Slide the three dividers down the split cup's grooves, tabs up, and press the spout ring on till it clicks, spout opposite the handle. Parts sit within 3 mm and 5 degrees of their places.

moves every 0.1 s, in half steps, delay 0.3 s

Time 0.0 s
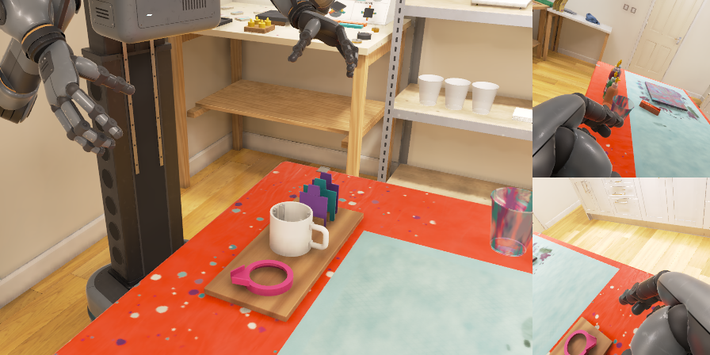C526 R446573459575563519498531405096t517487622i529606624m506607625r482607621e370592533 L530574544483556419402496518096t517513622i529394624m506393625r482393621e536562673

hold
B502500505
B505500518
B510500536
R506500500 L504502501 B515501552
R508500500 B518501563
B519501567
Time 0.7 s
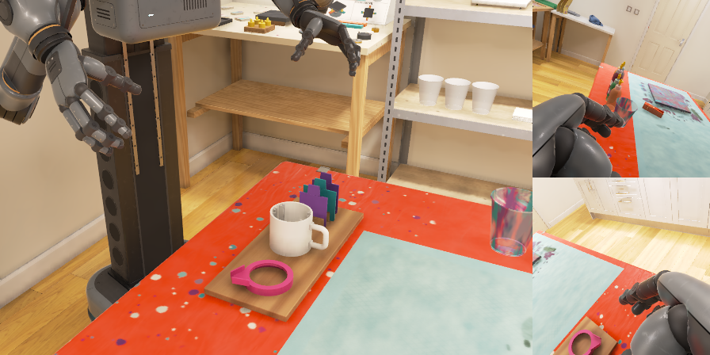C526 R452573459575563522501531405096t517487622i529606624m506607625r482607621e372592531 L533574547486556418401496515096t517513622i529394624m506393625r482393621e535562674

R501500501 B519501565
L499498501 B518501558
B514501547
R497500500 B510500532
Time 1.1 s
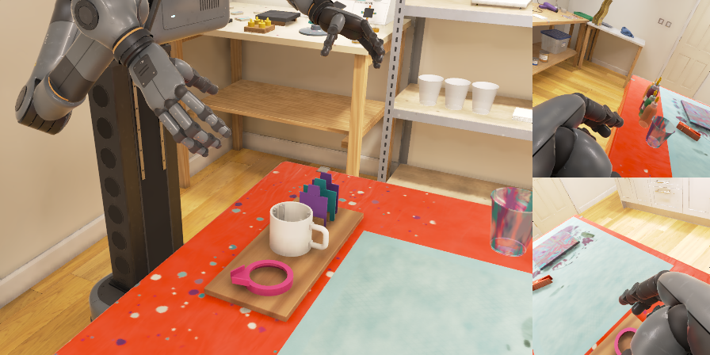C526 R487573461569563535519531407096t517487622i529606623m506607625r482607621e393592518 L550575563501556417400496496096t517513622i529394624m506393625r482393621e528562688

B505500515
R493498499 L494498497
hold
hold
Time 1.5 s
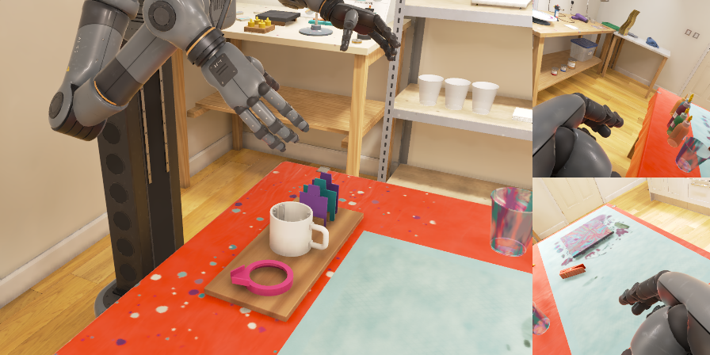C526 R510573466564564544531531410096t517487622i529606623m506607625r482607621e412592509 L560575576511556418401496483096t517513622i529394623m506393625r482393621e520562698

hold
hold
R500500500
hold
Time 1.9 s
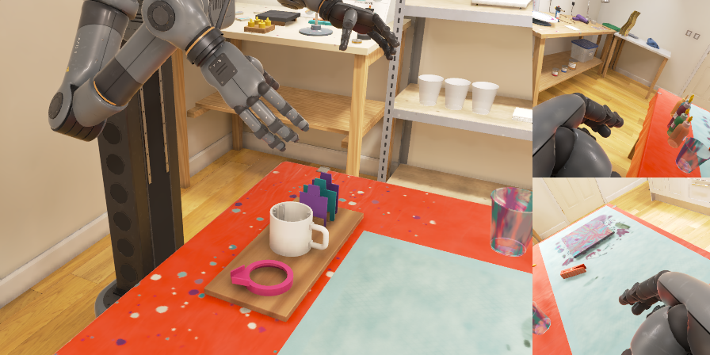C526 R509573466564563544531531410096t517487622i529606623m506607625r482607621e412592509 L559574575512556418401496483096t517513622i529394623m506393625r482393621e520562698

hold
hold
hold
hold
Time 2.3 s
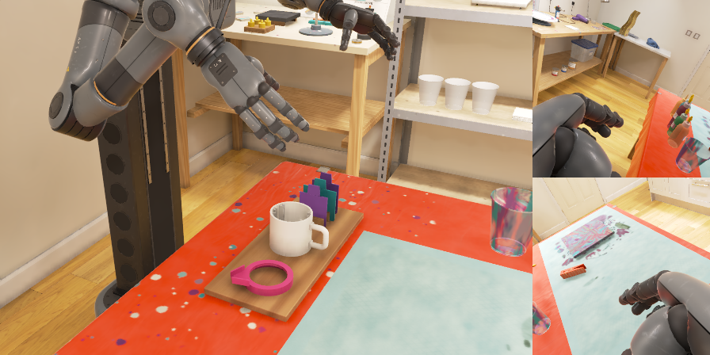C526 R509573466564563544531531410096t517487622i529606623m506607625r482607621e412592509 L559574575512556418401496483096t517513622i529394623m506393625r482393621e520562698

Rr501485501
Rr504457493
Rr505439466
Rr503453449
Rr501479459
hold
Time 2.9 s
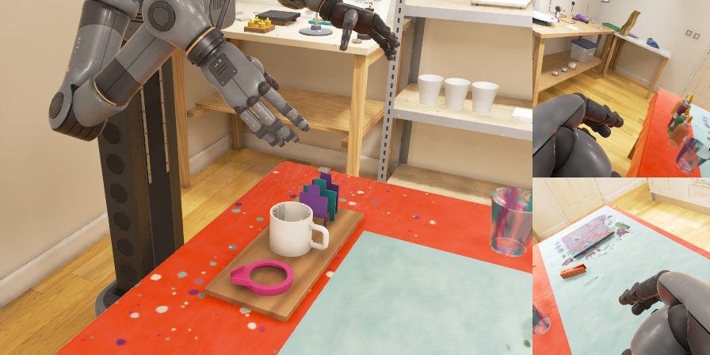C526 R509573466564563544531531410096t517487622i529606623m506607625r484586621e412592509 L559574575512556418401496483096t517513622i529394623m506393625r482393621e520562698

Rr500499494
Rt500501501i500499501m500498500r500501496
R503500503499496501500t500507502i499493501m500493500r500501497
R506502506496492501500t500511502i499489501m500488500
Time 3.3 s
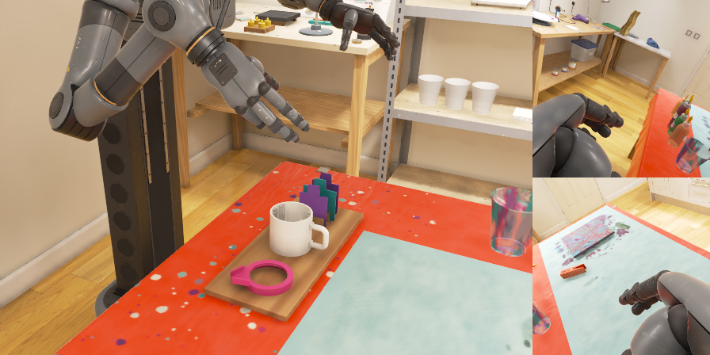C526 R509573466564563544531531410096t517487622i529606624m506607625r487540571e412592509 L559574575512556418401496483096t517513622i529394623m506393625r482393621e520562698

R511504511493486501500i499486500m500488500
R514506517490480501500t500511500i499488500m500488500
R518506521489474503500t500510500i499488500m500488500
R521506521486470503500t500510499i499487500m500488500
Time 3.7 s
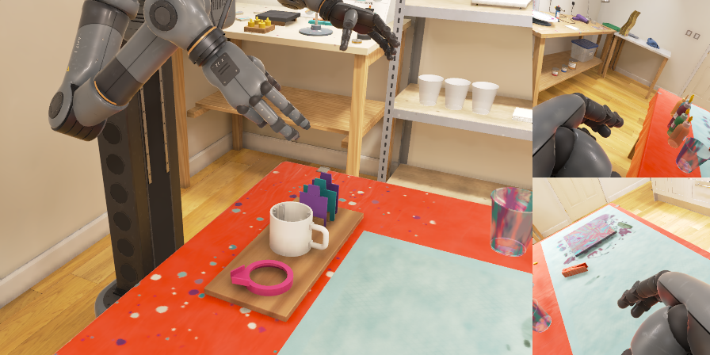C526 R510573467562564545533530411089t517493624i528598625m506600625r487540567e412591509 L559574575512556418401496483096t517513622i529394623m506393625r482393621e520562698

R523506523484468504500t500511500i499488500m500488500
R523508526484468504500t500511500i499488500m500488500
R521510527483468503500t500511500i499488500m500488500
R520510526483466503500t500510500i499488500m500488500
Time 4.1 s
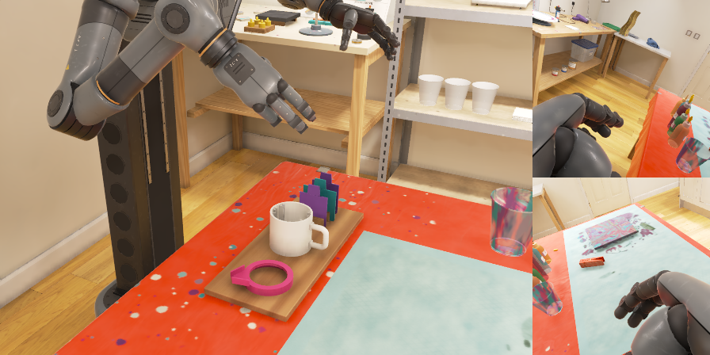C526 R513575471552569549549523416060t517506624i527582625m506584625r487540567e413590506 L559574575512556418401496483096t517513622i529394623m506393625r482393621e520562698

R518510524484466501500t500510500i499490500m500488500
R518510524484468501500t500510500m500495500
R517510523484468501500t500511500m500495500
R515510521484466501500t500505499i500496499m500496499r500500499
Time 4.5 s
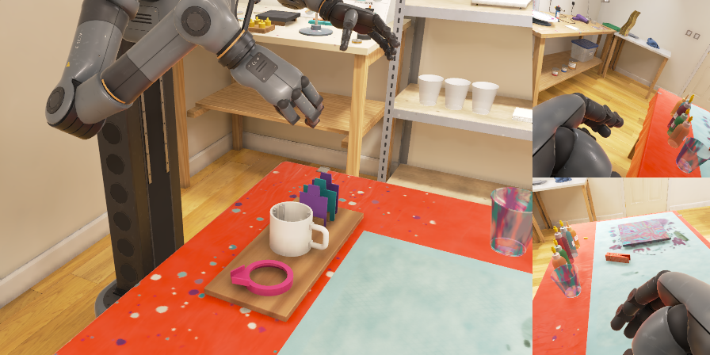C526 R518577477537577551568515428031t517520624i525566625m506569625r487540567e414587502 L559574575512556418401496483096t517513622i529394623m506393625r482393621e520562698

R513512521484466501500t500501500i500499500m500498500r500500499
R513512521484466501500t500502500m500499500r500499500
R511514520484466499500t501513497i500495499m500495498r500500499
R510514518484468499500t500501500i500501500m500499500r500500501
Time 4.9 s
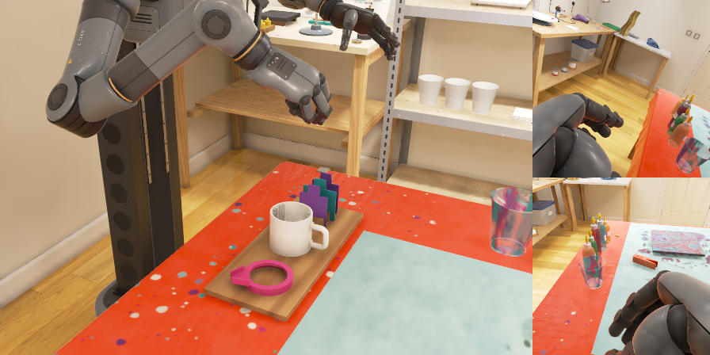C526 R521580482523584550584508447012t517531624i525560625m506561625r487540567e416585498 L559574575512556418401496483096t517513622i529394623m506393625r482393621e520562698

R510512518484468499500t500499500
R508514517484466499500t499496501r500500501
R507516516484466499500i500501500m500501500
R506514514484466499500m500501500
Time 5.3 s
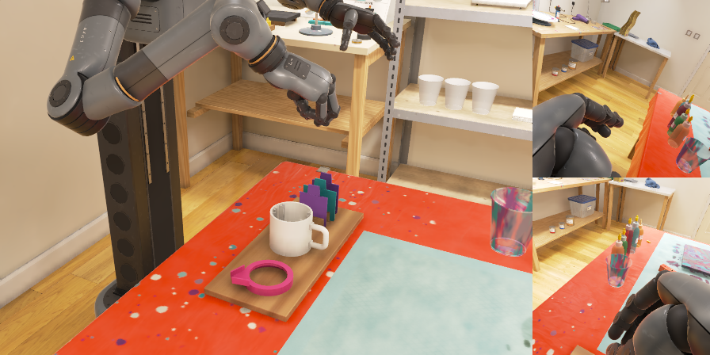C526 R523583486511589544595503469002t518538622i524557624m506557624r487540566e418583496 L559574575512556418401496483096t517513622i529394623m506393625r482393621e520563698

R504514513486466497500
R504516513486466497500
R504516510486466497500
R503516508486466497500
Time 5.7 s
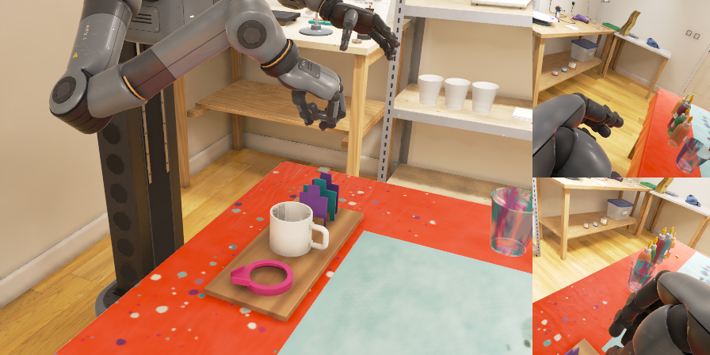C526 R524587489502594534600500494009t517534623i525560624m506559624r487540567e421581493 L559574575512556418401496483096t517513622i529394623m506393625r482393621e520563698

R501516507487466496500
R501516507487466496500
R501516504487466496500
R500516503487466493500
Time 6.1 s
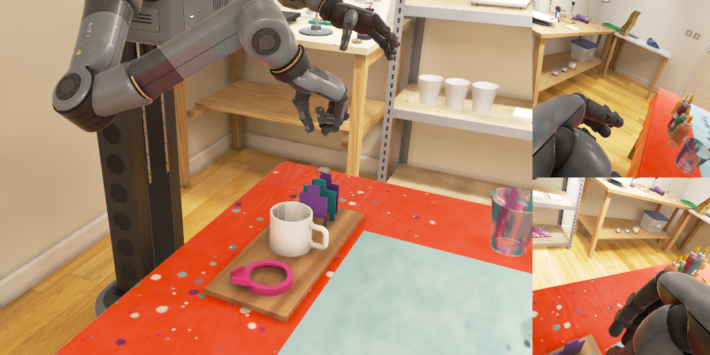C526 R525590491497597524598498521009t517534623i525560624m506560624r487540567e423579491 L559574575512556418401496483096t517513622i529394623m506393625r482393621e520563698

R499518501487466493500
R499518499487466493500
R499516499487466493500
R499516496489466491500
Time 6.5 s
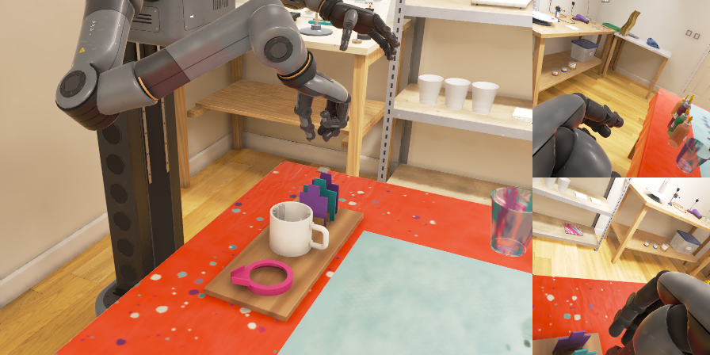C526 R525594492496599513589497546009t517534623i525560624m506560624r487540567e425577490 L559574575512556418401496483096t517513622i529394623m506393625r482393621e520562698

R496518493489466491500
R494518491490466493500
R496516490492468491500
R497514489490470490500
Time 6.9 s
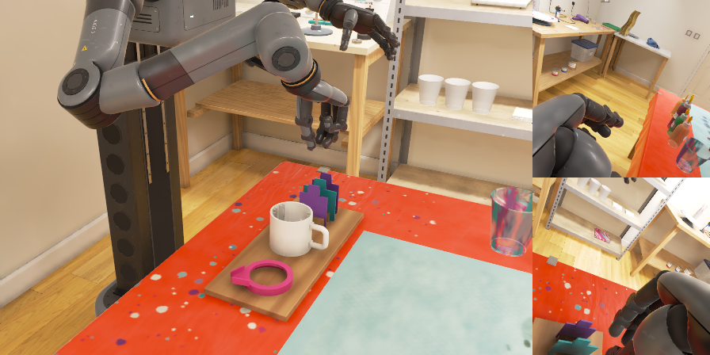C526 R525598491500600503574498567009t517534623i525560624m506560624r487540567e427576488 L559574575512556418401496483096t517513622i529394623m506393625r482393621e520562698

R497510492492476491500
R497508494494482494500
R497506494497488497500
R499502496499492499500
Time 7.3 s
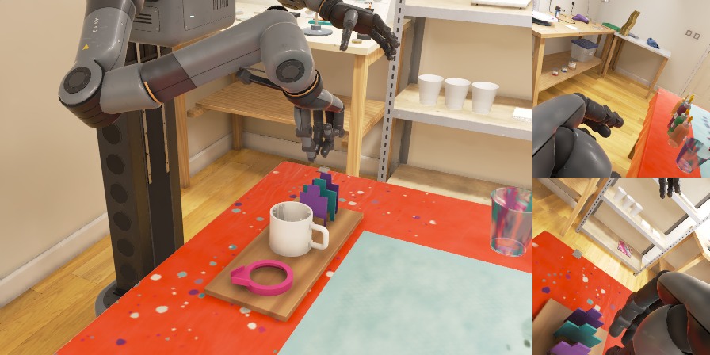C526 R524602489507600497555499584009t517534623i525560624m506560624r487540567e428576488 L559574575512556418401496483096t517513622i529394623m506393625r482393621e520562698

R499500499499496499500
hold
hold
R500500500
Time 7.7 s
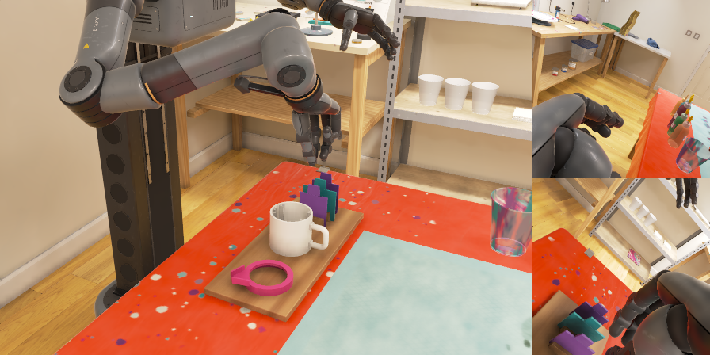C526 R524603487511599495546500589009t517534623i525560624m506560624r487540567e428575487 L559574575512556418401496483096t517513622i529394623m506393625r482393621e520562698

hold
R501510504501500499500
R500522511504500499500
R497540517508500497500
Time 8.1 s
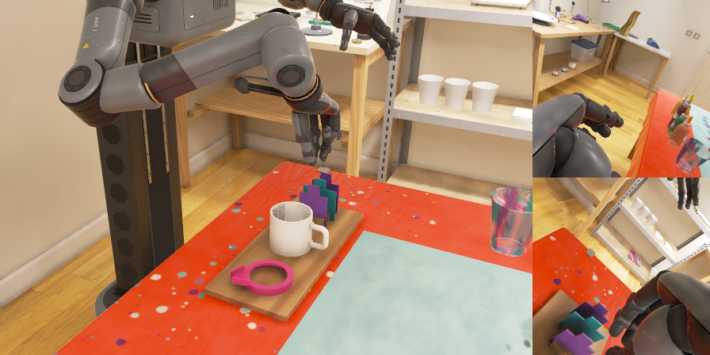C526 R524603487511599495545500589009t517534623i525560624m506560624r487540567e428575487 L559574575512556418401496483096t517513622i529394623m506393625r482393621e520562698

R497556520511500494500
R497558520509500494500
R499550513506500497500e493524521
R500538508
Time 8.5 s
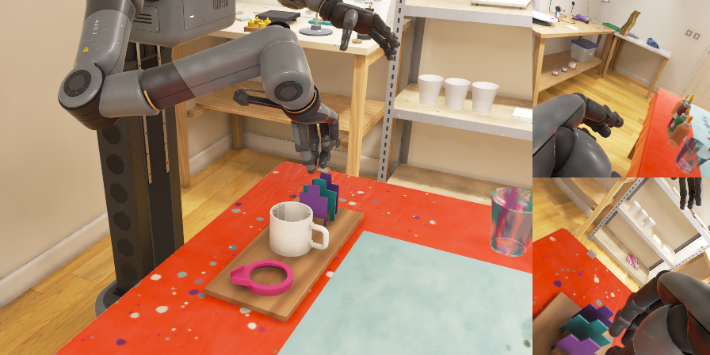C526 R524609490513599499545495589009t517534623i525560624m506560624r487540567e427577489 L559574575512556418401496483096t517513622i529394623m506393625r482393621e520562698

R500528503
R500516500
hold
hold
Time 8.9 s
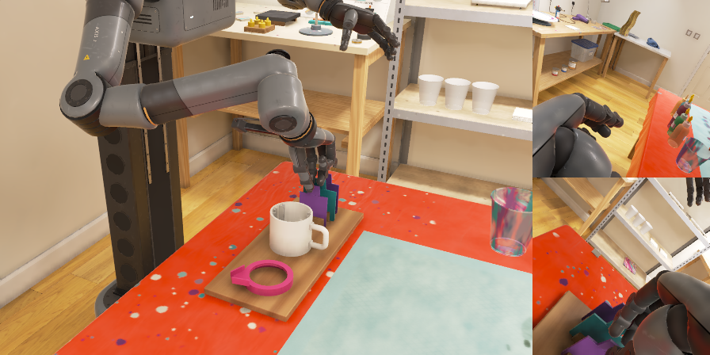C526 R523619493515599503545491589009t517534623i525560624m506560624r487540567e425582493 L559574575512556418401496483096t517513622i529394623m506393625r482393621e520563698

Rt500501500i500499500m500499500
Rt500504500i500496500m500495500
Ri500496500
Rt500504500i500495500m500495500
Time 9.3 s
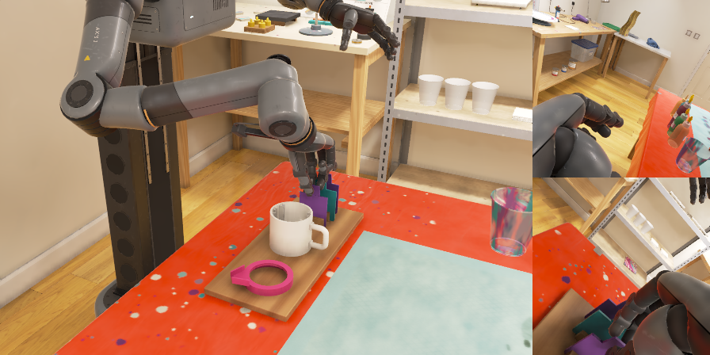C526 R523621493515599503545491589009t517534623i525560624m506560624r487540567e425583494 L559574575512556418401496483096t517513622i529394623m506393625r482393621e520563698

Rt500504500i500495500m500495500
Rt500501500i500499500m500499500
Rt501505498i500499499m500498498r500500499
Rt501509496i500498498m500497497r500500497
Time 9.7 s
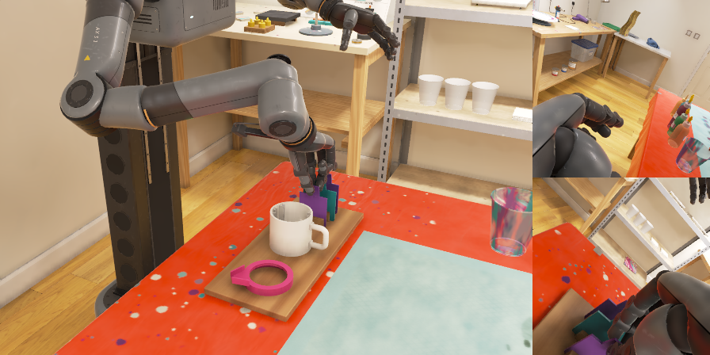C526 R523621493515599503545491589001t517537624i524555625m506555625r487540567e425583494 L559574575512556418401496483096t517513622i529394623m506393625r482393621e520563698

Rt501510496i500496498m500496497
Rt501509497m500495497r500500497
Rt501508498m500495498r500500497
Rr500500497
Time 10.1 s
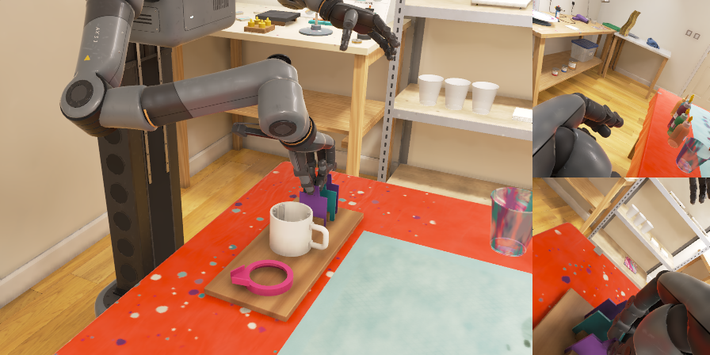C526 R523621493515599503545491589000t517539623i524555624m506554624r487540565e425583494 L559574575512556418401496483096t517513622i529394623m506393625r482393621e520563698

Rr500500497
Rt502509497i500495499m500494498r500500497
R500488500t502515494i499492497m500491496
R500474500t503518493i499491496m500490495r500501498
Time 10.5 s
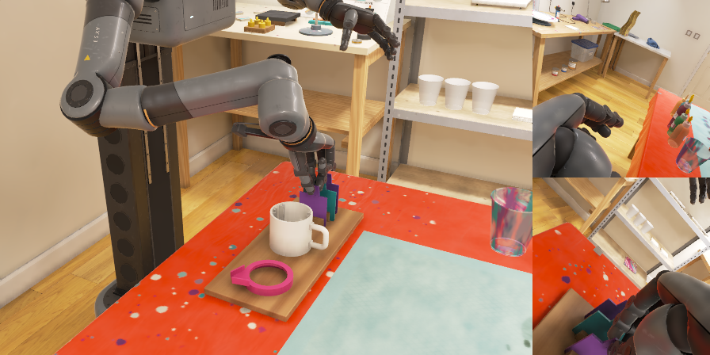C526 R523621493515599503545491589000t517539623i524554624m506554624r487540561e425583494 L559574575512556418401496483096t517513622i529394623m506393625r482393621e520563698

R499444501t503519493i499491496m500490495r500501498
R499416501
R499408501r500501499
R499416499
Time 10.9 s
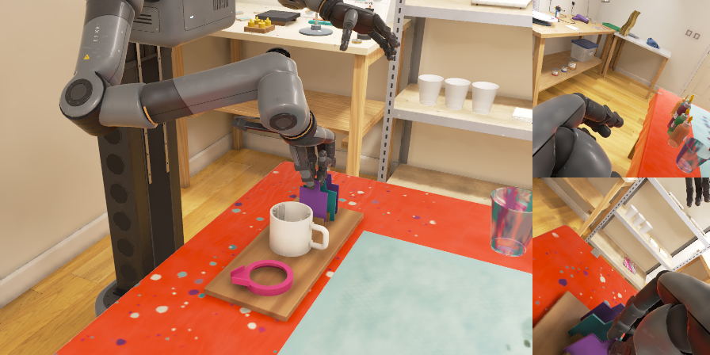C526 R524617493515599503545491589000t517539623i524554624m506554624r487541558e425582493 L559574575512556418401496483096t517513622i529394623m506393625r482393621e520563698

R487440479500498500500
R473464456
R468488448500496500500
R469502449499496501500
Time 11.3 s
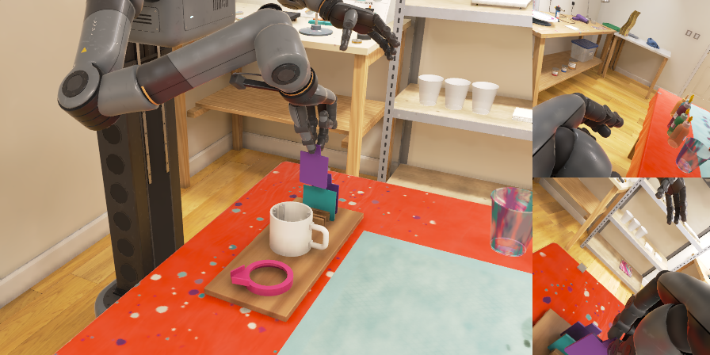C526 R523598492515599502545491589000t517540623i524554624m506553624r487542557e426577489 L559574575512556418401496483096t517513622i529394623m506393625r482393621e520563698

R475510457
R482508467499498501500
R487506482
hold
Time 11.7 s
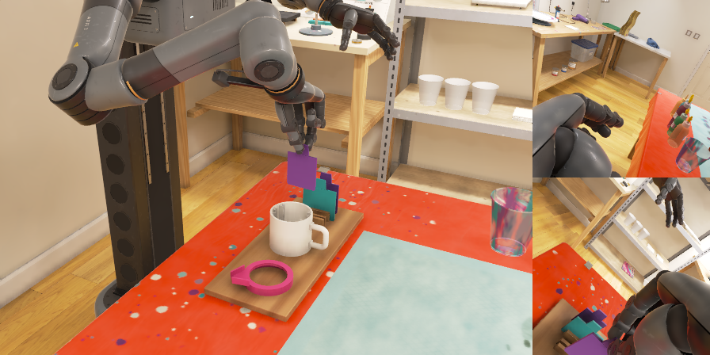C526 R516596481515599502543491590000t517540623i524554624m506553624r487542557e424574487 L559574575512556418401496483096t517513622i529394623m506393625r482393621e520563698

R500500500
hold
R500500500
R500510500499496499500
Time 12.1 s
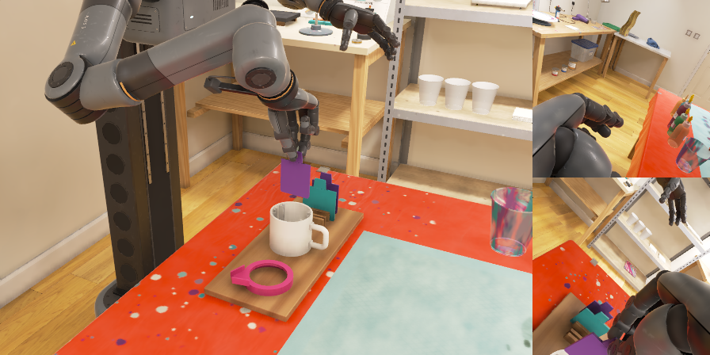C526 R514597478514599502542492590000t517540623i524554624m506553624r487542557e422573487 L559574575512556418401496483096t517513622i529394623m506393625r482393621e520563698

R499522501500494497500
R499530501500494497500
R500530500
R500526500
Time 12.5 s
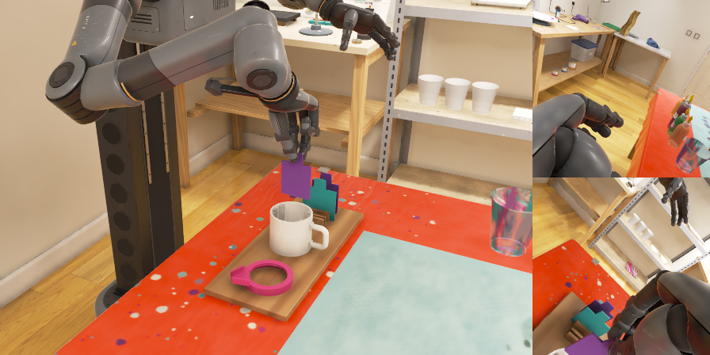C526 R514598478515599502541492591000t517540623i524554624m506553624r487542557e423573487 L559574575512556418401496483096t517513622i529394623m506393625r482393621e520563698

R500522500
R500528500
R500542500
R500554500
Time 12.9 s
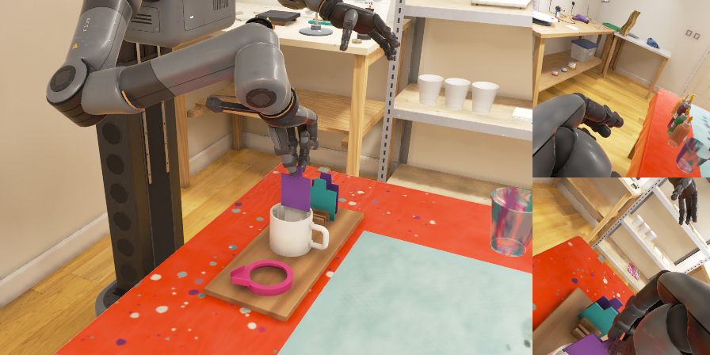C526 R514604478516599502539492592000t517540623i524554624m506553624r487542557e422575488 L559574575512556418401496483096t517513622i529394623m506393625r482393621e520563698

R500556500
R500544500
R500528500
R500512500
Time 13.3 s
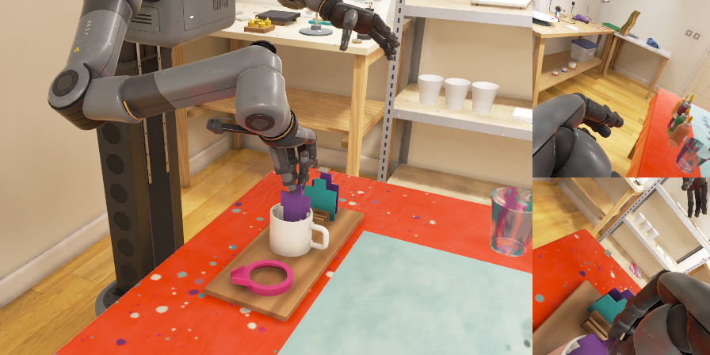C526 R514614478516599502539492592000t517540623i524554624m506553624r487542557e422577490 L559574575512556418401496483096t517513622i529394623m506393625r482393621e520563698

hold
Rt502518493r500501499
R500500500
Rt501516494i499492497m500492496
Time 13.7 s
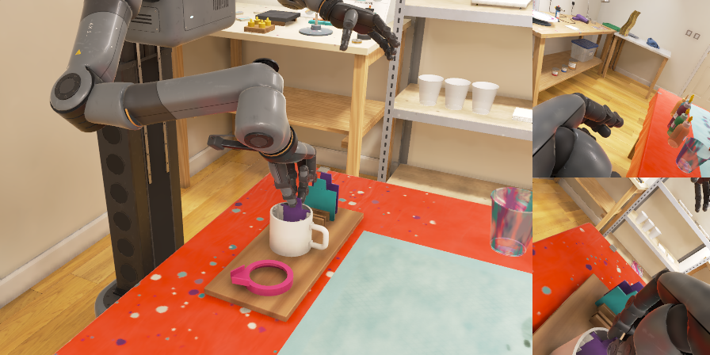C526 R514620478516599502539492592000t517540623i524554624m506553624r487542557e422579491 L559574575512556418401496483096t517513622i529394623m506393625r482393621e520563698

Rt501507498i500497499m500496498
Rt500499500i500501500m500501500r500499501
hold
Rt500498500i500501500m500502500
Rt500498500i500502500m500502500
Rt500498500i500503500m500503500
hold
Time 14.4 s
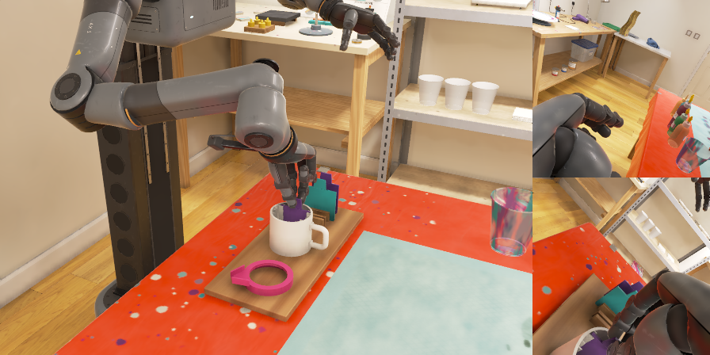C526 R514620478516599502539492592001t517538623i524556624m506555625r487542557e422579491 L559574575512556418401496483096t517513622i529394623m506393625r482393621e520563698

Rt500499500m500502500r500499504
Rt500499500r500499505
Rt500499500m500501500r500499505
R500486500t500499500r500499505
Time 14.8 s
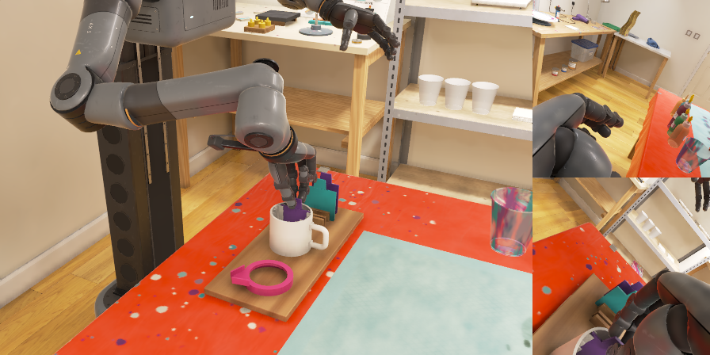C526 R514620478516599502539492592006t517536623i525559624m506558625r487542557e422579491 L559574575512556418401496483096t517513622i529394623m506393625r482393621e520563698

R500466500r500499505
R500458500r500500503
R500462503
R508472517
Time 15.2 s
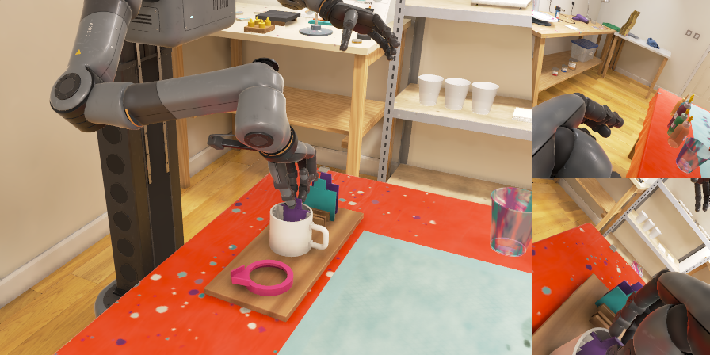C526 R514619478516599502539492592008t516535623i525559625m506559625r487540563e422579491 L559574575512556418401496483096t517513622i529394623m506393625r482393621e520563698

R521480535497502503500
R535492561496506504500
R546502584493508504500
R548506585493506504500
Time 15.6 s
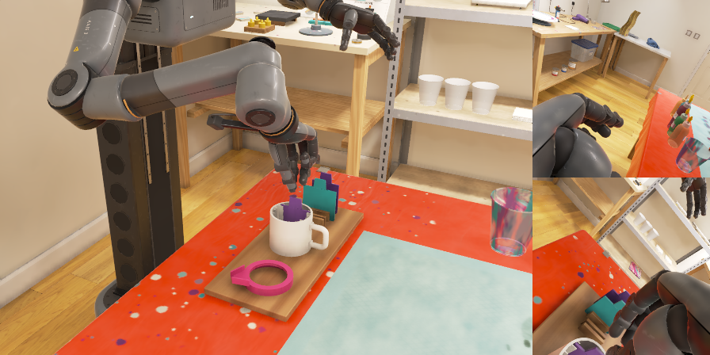C526 R515611479516599502539492592008t516535623i525559625m506559625r487540566e422577490 L559574575512556418401496483096t517513622i529394623m506393625r482393621e520563698

R542506574494506503500
R531506554
R520502537499502501500
R511500520
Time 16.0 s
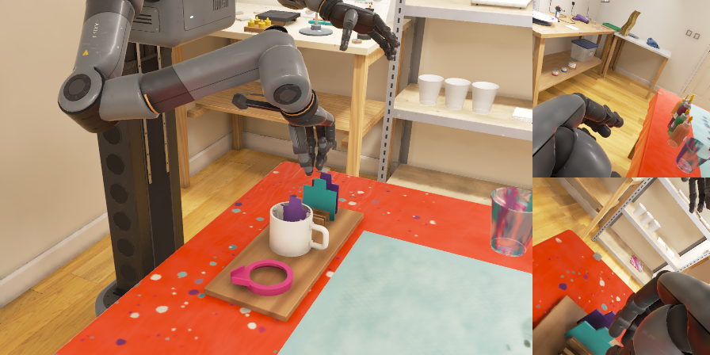C526 R524610495512599496543498590008t516534623i525559625m506559625r487540566e427580491 L559574575512556418401496483096t517513622i529394623m506393625r482393621e520563698

hold
R500500500
hold
hold
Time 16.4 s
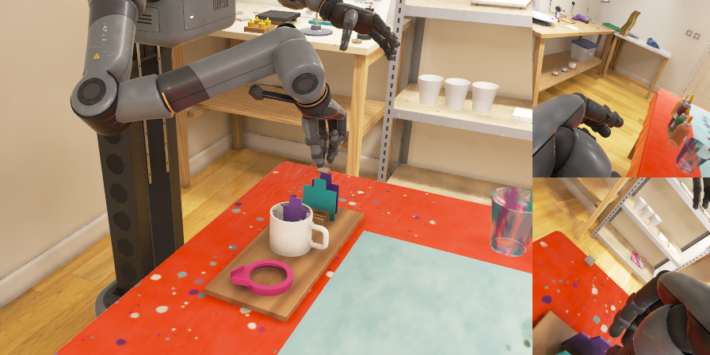C526 R529611504510599494545500589008t516534623i525559625m506559625r487540566e430581492 L559574575512556418401496483096t517513622i529394623m506393625r482393621e520563698

R501508504501500499500
R506518511506502497500
R507530513507502496500
R506536511506500497500
R503534508
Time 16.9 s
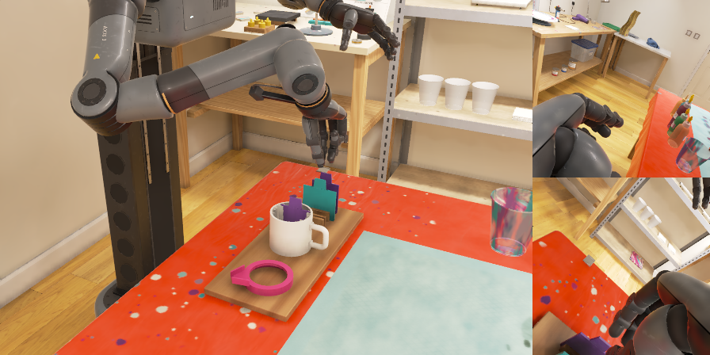C526 R529612504511599495545499589008t516534623i525559625m506559625r487540566e430582493 L559574575512556418401496483096t517513622i529394623m506393625r482393621e520563698

R501526501
R500514500
hold
hold
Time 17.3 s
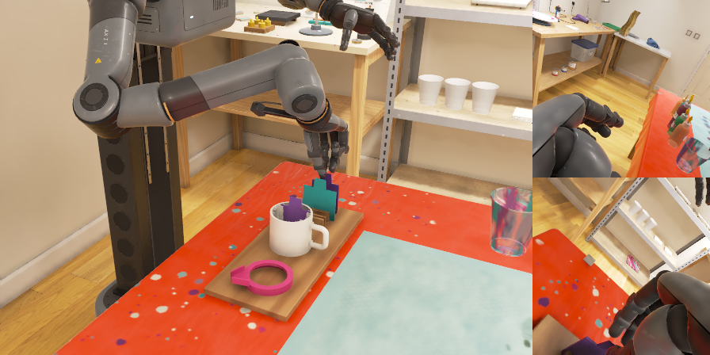C526 R530619507513599499545495589008t516534623i525559625m506559625r487540566e430584495 L559574575512556418401496483096t517513622i529394623m506393625r482393621e520563698

R500500500t500501500i500499500m500498500
Rt500504500i500495500m500495500
Rm500495500
Rt500504500i500495500m500494500
Rt500501500m500498500
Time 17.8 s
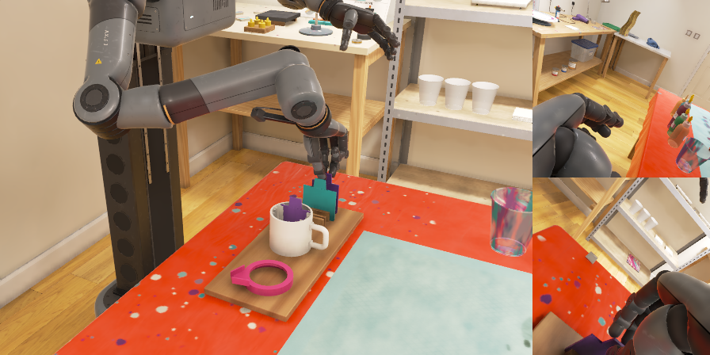C526 R530621507513599499545495589008t516535623i525559625m506559625r487540566e430584495 L559574575512556418401496483096t517513622i529394623m506393625r482393621e520563698

Rt501504499i500498499m500498499
Rt501508497i500497498m500497497r500500498
Rt502511496i500496498m500496497r500500497
Rr500500497
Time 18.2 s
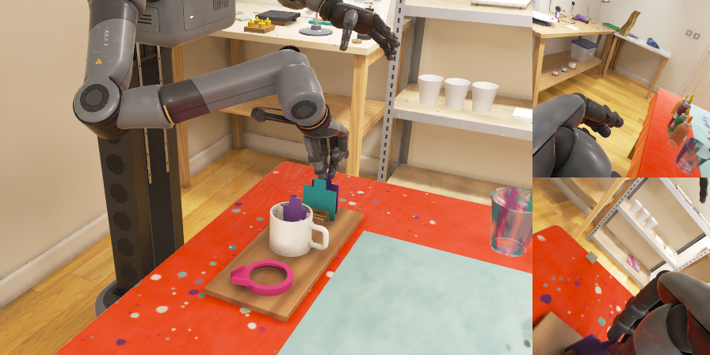C526 R530620507513599499545495589001t516537624i524554625m506554625r487540566e430584495 L559574575512556418401496483096t517513622i529394623m506393625r482393621e520563698

Rt501510496i500495498m500494497r500500497
R500490500t502516494i499491497m500491496r500500497
R500474500t502519493i499490496m500490495r500500497
R500444500r500500497e506492494
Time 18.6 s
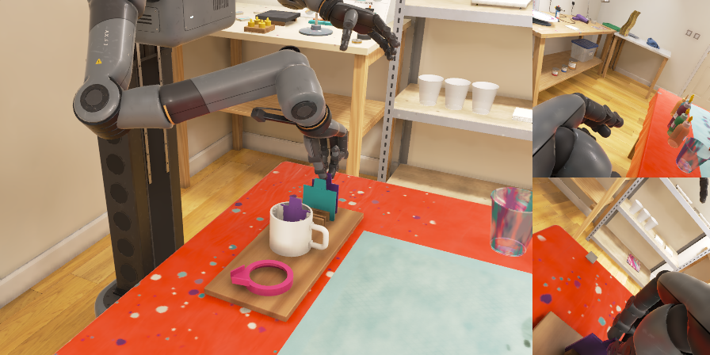C526 R530621507513599499545495589000t517539623i524554624m506554624r487540563e430584495 L559574575512556418401496483096t517513622i529394623m506393625r482393621e520563698

R500414500
R499408501r500501498
R497416500500500500500r500501498
R494434489
